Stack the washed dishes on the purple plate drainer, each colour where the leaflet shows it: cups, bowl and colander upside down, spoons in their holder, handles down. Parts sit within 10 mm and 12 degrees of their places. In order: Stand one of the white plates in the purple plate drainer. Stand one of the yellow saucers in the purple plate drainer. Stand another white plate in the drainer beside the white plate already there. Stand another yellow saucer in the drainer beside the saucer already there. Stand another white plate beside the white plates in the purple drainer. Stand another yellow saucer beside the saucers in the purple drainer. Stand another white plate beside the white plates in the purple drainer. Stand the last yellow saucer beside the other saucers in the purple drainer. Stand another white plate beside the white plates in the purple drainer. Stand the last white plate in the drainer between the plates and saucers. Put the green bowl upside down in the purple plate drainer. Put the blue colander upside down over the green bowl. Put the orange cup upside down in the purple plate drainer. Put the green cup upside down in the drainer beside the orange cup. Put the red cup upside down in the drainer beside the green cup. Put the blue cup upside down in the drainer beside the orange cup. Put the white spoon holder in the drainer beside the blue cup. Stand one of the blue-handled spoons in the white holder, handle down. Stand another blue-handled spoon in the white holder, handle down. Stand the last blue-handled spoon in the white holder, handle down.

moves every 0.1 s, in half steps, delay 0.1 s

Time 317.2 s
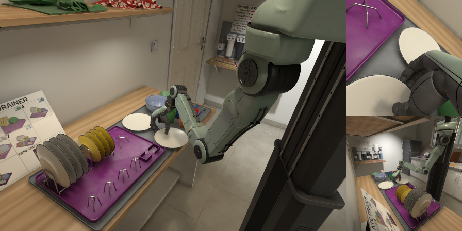C531 R501675492520597488416523549042t519526649i531587650m508587650r487548580e549636411

R499494504
R491482506502500502500
R489466506505500507500
R502454500506498511500
R522448490505494515500i500501500
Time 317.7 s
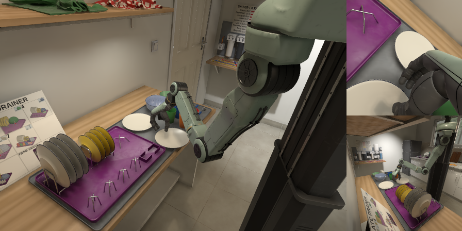C531 R500669493517598490415520550042t519526649i531586650m508587650r487548580e548636412

R557458473504488521500
R586472456502484523500
R600484449503482523500
R603490445506480522500
R601494445506482520500
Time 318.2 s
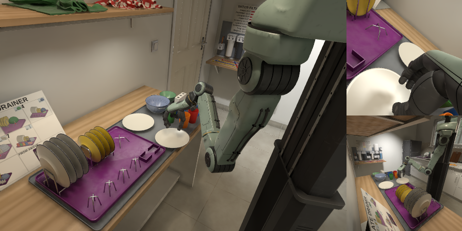C531 R519660483497600497408499538042t519526649i531587650m508587650r487548580e559640403

R594494448508486520500
R585494452511490518500
R564496464508494512500
R541498478505496507500
R518500489
